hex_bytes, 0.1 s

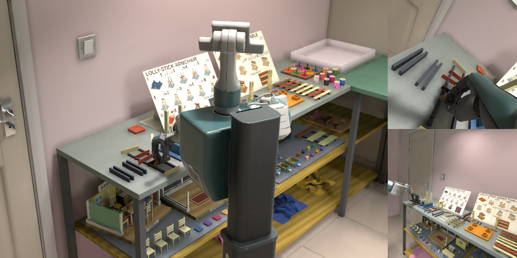R -119 1004 1822, -7 100 6, -73 -9 68, 0, tips 15 40 124, 23 53 125, 7 53 125, -10 42 57, -22 42 52. Base. Camera 1037, 0 43 90, 100 -1 0

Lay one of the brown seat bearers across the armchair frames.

7AB82A7187EE803800FFF800800800800800800800800800800800800800800800800800800
